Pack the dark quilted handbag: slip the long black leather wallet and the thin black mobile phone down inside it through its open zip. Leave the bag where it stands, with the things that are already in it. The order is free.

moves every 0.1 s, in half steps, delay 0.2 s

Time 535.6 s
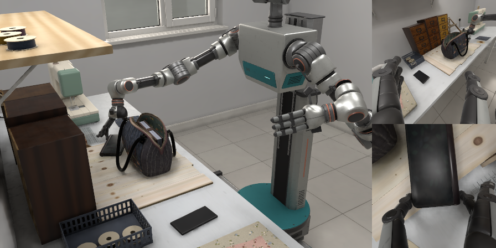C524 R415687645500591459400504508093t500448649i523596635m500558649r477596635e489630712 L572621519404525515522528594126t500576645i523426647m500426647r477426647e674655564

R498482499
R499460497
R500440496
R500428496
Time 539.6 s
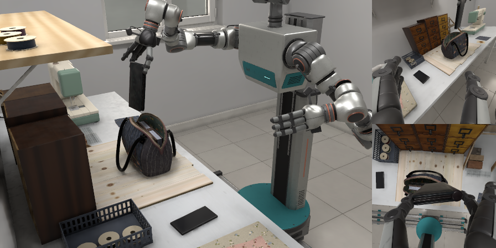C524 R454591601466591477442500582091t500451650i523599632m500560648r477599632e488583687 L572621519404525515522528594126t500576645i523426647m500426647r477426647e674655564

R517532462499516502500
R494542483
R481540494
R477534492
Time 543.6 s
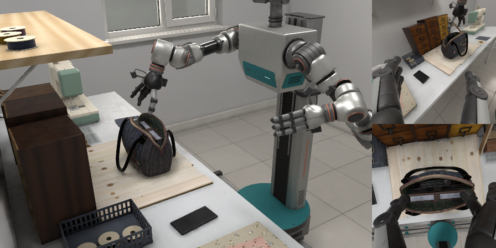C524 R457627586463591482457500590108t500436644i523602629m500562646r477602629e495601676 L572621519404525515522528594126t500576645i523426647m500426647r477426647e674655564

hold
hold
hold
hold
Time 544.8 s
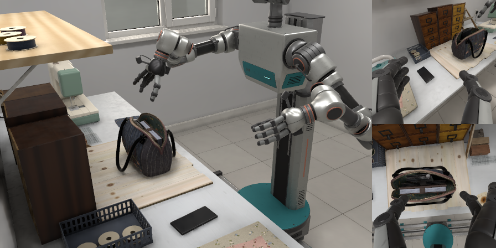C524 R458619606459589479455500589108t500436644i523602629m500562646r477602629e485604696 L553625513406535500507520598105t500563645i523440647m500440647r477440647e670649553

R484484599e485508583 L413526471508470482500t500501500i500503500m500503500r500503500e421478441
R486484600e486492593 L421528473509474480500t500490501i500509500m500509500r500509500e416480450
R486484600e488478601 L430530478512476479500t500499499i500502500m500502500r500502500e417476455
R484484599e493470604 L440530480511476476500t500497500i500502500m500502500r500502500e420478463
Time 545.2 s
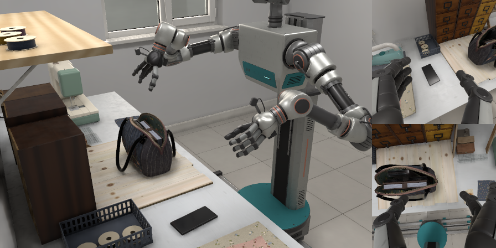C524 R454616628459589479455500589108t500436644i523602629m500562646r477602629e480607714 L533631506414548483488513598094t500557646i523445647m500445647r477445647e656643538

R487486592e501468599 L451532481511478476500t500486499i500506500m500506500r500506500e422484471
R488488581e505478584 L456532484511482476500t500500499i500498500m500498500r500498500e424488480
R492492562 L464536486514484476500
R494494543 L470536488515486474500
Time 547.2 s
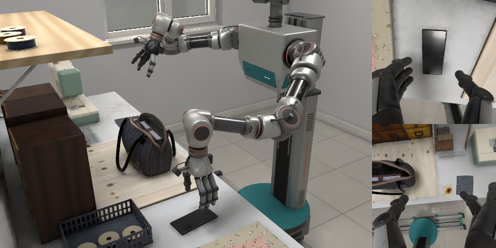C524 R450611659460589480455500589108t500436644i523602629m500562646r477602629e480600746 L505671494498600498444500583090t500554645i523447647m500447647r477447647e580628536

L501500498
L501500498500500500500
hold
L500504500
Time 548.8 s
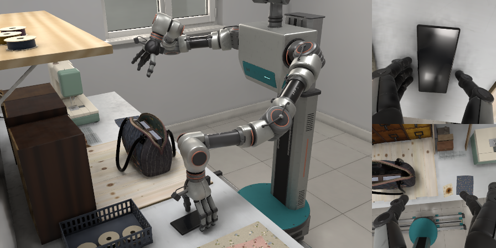C524 R450611659460589480455500589108t500436645i523602629m500562646r477602629e480600746 L504690492501600499443501582090t500554645i523447647m500447647r477447647e575631540

Lt500491500i500508500m500508500r500508500
Lt500488500i500511500m500511500r500511500
Li500511500m500511500r500511500
Lt500492500i500510500m500511500r500511500
Li500505500m500505500r500505500
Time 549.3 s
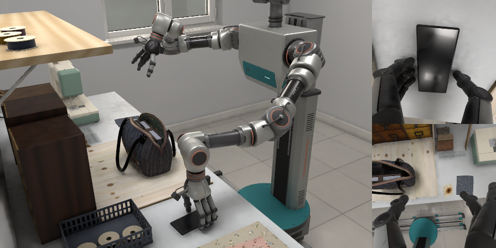C524 R450611660460589480455500589108t500436645i523602629m500562646r477602629e480600746 L504690492501600499443501582076t500548645i523455647m500454647r477454647e575631540

Lt500506500i500500499m500500499r500500499
Lt500500501i500501500m500501500r500501500
Lt500494500i500504500m500504500r500504500
Lt500489500i500507500m500507500r500507500
hold
Lt500487499i500509499m500509499r500509499
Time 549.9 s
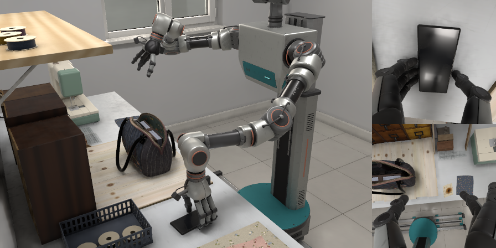C524 R450611660460589480455500589108t500436645i523602629m500562646r477602629e480600746 L504690492501600499442501582069t500546645i523459647m500459647r477459647e575631540

Li500509499m500509499
Lr500509499
Lt500487499
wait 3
L515500511500502500500e530512487
L533498523500504500500
L550496533500504500500
L562496540500504500500
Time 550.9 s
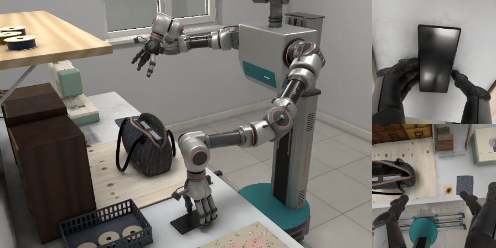C524 R450611660460589480455500589108t500436645i523602629m500562646r477602629e480600746 L505690493501600499443501582067t500546645i523461647m500461647r477461647e578632539

L568498546500506500500
L572498548501506498500
L572498548503506499500e587518485
L570498547503506499500
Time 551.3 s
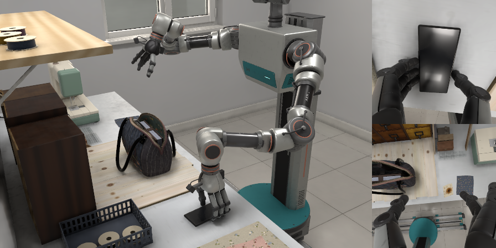C524 R450611659460589480455500589108t500436644i523602629m500562646r477602629e480600746 L518690502500600498446502584067t500546645i523461647m500461647r477461647e597641536

L568498546501506498500
L561498542501506498500
L547498534
L533498523503502499500
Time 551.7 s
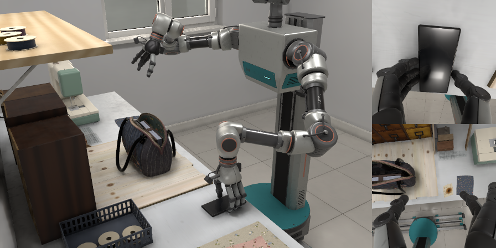C524 R450611659460589480455500589108t500436645i523602629m500562646r477602629e480600746 L533690513500600498450502587067t500546645i523461647m500461647r477461647e615645533

L516500512
L507500504
hold
hold
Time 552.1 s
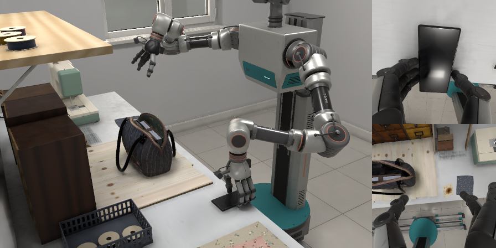C524 R450611659460589480455500589108t500436645i523602629m500562646r477602629e480600746 L541690518501600499452501588067t500546645i523461647m500461647r477461647e624645533

Li500505500r500505500
Lt500493501i500497502m500502501r500497502
Lt500506504i500479502m500489503r500479502
Lt500522502i500458496m500474502r500458496
Lt500529499i500444483m500470499r500444483
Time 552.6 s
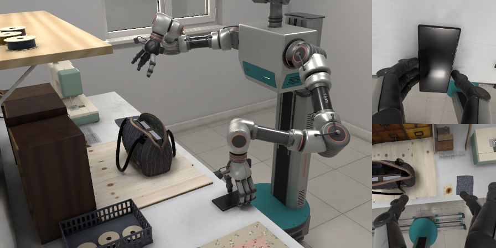C524 R450611659460589480455500589108t500436645i523602629m500562646r477602629e480600746 L541690518501600499452501588068t500546645i523460647m500460647r477460647e624645533

Lt500525497i500460484m500479498r500462486
Lt500514497i500475485m500487497r500475484
Lt500507498i500489492r500489491
Lt500505499i500493495m500496499
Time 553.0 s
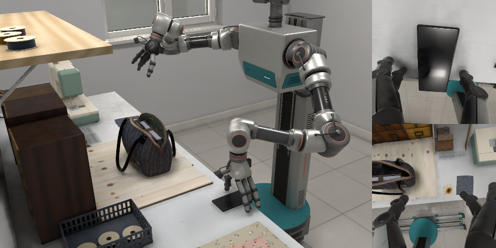C524 R450611659460589480455500589108t500436644i523602629m500562646r477602629e480600746 L541689518501600499452501588118t500568647i523409638m500432648r477409638e624645533

L500500500499500502500t500499499m500502500r500496497
L508500502496500507500t500492500m500509500
L517500507493500512500t500489500m500512500
L524498514492500518500t500490499m500511499
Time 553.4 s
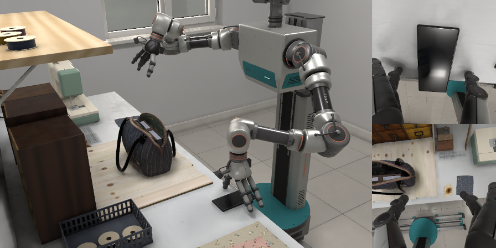C524 R450611659460589480455500589108t500436644i523602629m500562646r477602629e480600746 L541689518500600499452501588126t500575645i523398630m500427647r477398629e624645533

L529498517489500524500t500492499m500510499
L533498519487500527500t500493499m500511499
L532498521487500527500t500494500m500505500e587482509
L525504517490500522500t500493500m500506501
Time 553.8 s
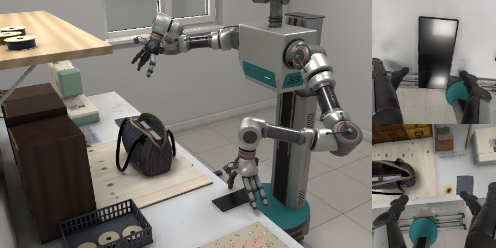C524 R450611659460589480455500589108t500436645i523602629m500562646r477602629e480600746 L546689521487599492452501588104t500563645i523399631m500441647r477397629e637644534

L517510510492500518500t500493500
L512514507492500514500t500502500m500505500
L510512506494500510500t500499501i500501500m500510500r500503503
L505508503t500499500i500498498m500501500r500501500
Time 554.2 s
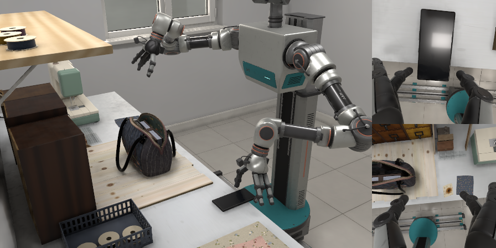C524 R450611659460589480455500589108t500436645i523602629m500562646r477602629e480600746 L551690524470594484452500587090t500556645i523399631m500449647r477397629e653642537

Lt500495500i500498498
Lt500498499m500497500r500499499
Lt500496499i500496496m500498499
Lt500494500i500498498m500506500r500498498
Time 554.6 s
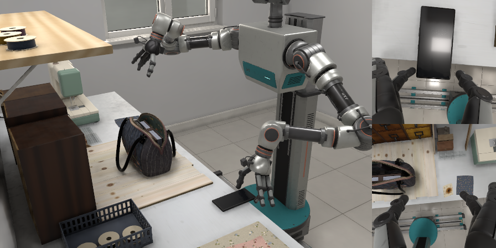C524 R450611660460589480455500589108t500436645i523602629m500562646r477602629e480600746 L552691525466592481452500587085t500555646i523401632m500453647r477400632e657643539

Lt500491501r500498498
Lt500492501m500506500r500498498
Lt500492500i500498498m500506500r500498498
Lt500492500i500498498m500506500r500498498
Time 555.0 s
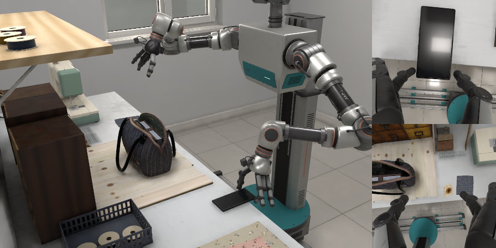C524 R450611659460589480455500589108t500436645i523602629m500562646r477602629e480600746 L552691525466592481451500587077t500550645i523401632m500455647r477401632e657643539

Lt500492500i500498498m500506500
Lt500491500i500498498r500498498
Lt500491500i500498498r500498498
Lt500490499i500498498r500498498
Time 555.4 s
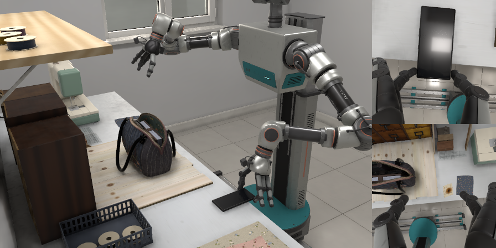C524 R450611659460589480455500589108t500436645i523602629m500562646r477602629e480600746 L552691525466592481452500587068t500543646i523403634m500457647r477403634e657643539

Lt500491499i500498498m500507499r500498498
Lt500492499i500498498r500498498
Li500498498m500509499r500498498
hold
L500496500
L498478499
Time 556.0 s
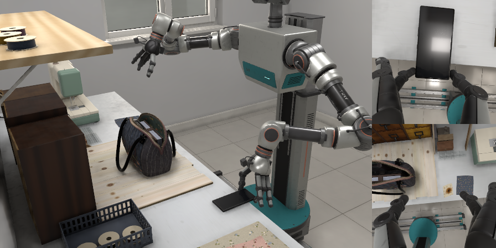C524 R450611659460589480455500589108t500436645i523602629m500562646r477602629e480600746 L552691525466592481452500587068t500541646i523406637m500455647r477406636e657643539

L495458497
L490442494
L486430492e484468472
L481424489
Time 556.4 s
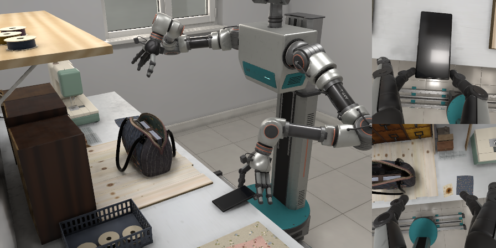C524 R450611659460589480455500589108t500436645i523602629m500562646r477602629e480600746 L552687524466592481452500587068t500541646i523408638m500455647r477407637e656641538

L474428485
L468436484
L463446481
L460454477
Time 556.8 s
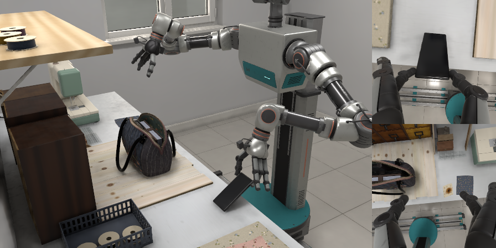C524 R450611659459589480455500589108t500436645i523602629m500562646r477602629e480600746 L547671522466592481451500587068t500541646i523408638m500455647r477407637e651635532

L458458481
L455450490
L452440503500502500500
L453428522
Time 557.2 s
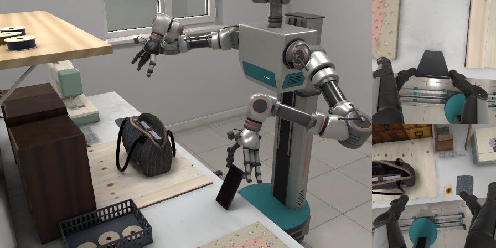C524 R450611659460589480455500589108t500436645i523602629m500562646r477602629e480600746 L539661517466592481452500587068t500541646i523408638m500455647r477407637e640634528

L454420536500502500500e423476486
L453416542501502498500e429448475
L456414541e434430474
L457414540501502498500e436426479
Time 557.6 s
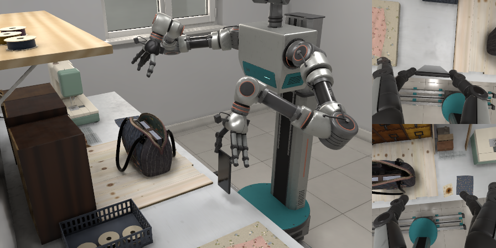C524 R450611659460589480455500589108t500436645i523602629m500562646r477602629e480600746 L528645521466592482453500588068t500541646i523408638m500455647r477407637e623632525

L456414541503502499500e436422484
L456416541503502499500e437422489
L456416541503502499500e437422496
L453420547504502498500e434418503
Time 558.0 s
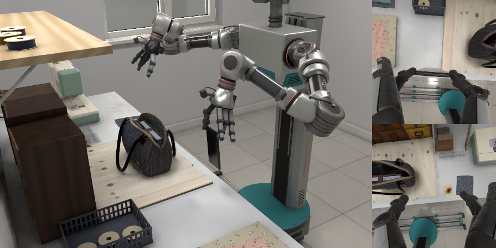C524 R450611659460589480455500589108t500436645i523602629m500562646r477602629e480600746 L518627531468593482453501588068t500541646i523408638m500455647r477407637e608616520

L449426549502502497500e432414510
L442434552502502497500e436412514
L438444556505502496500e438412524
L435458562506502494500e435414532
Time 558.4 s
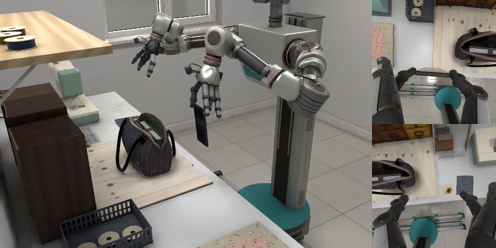C524 R450611659460589480455500589108t500436645i523602629m500562646r477602629e480600746 L508610541470594484454501589068t500541646i523408638m500455647r477407637e594598521

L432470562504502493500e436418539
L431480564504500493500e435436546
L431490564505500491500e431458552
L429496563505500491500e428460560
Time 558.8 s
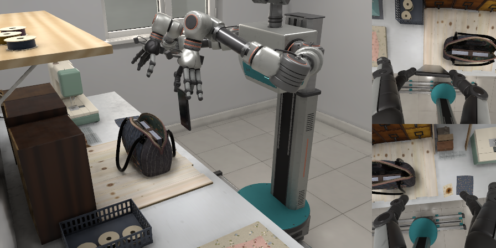C524 R450611659460589480455500589108t500436645i523602629m500562646r477602629e480600746 L493600554475596487455501590068t500541646i523408638m500455647r477407637e579579528

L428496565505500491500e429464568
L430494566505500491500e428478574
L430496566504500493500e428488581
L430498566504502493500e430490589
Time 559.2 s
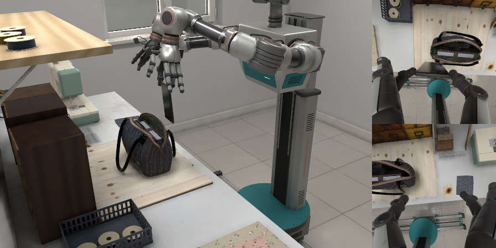C524 R450611659460589480455500589108t500436645i523602629m500562646r477602629e480600746 L478599568483598491455500589068t500541646i523408638m500455647r477407637e563569541

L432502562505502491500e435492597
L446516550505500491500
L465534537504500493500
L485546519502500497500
